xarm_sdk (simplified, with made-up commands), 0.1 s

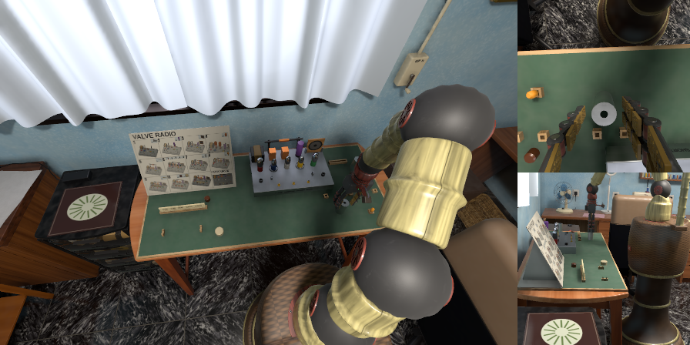R 405 -290 94, -1 1 -100, 11 99 1, 59. Base. Camera 47 171 959, 56 -13 -82, -23 -97 0
arm.set_servo_cartesian([404.9, -290.5, 93.6, 179.5, -0.7, 173.7])
arm.set_gripper_position(381)
base.move(0.0, 0.0, 0.0)

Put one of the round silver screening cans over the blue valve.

arm.set_servo_cartesian([404.8, -290.3, 93.7, 179.5, -0.7, 173.7])
arm.set_gripper_position(175)
base.move(-0.1, 0.0, 0.0)
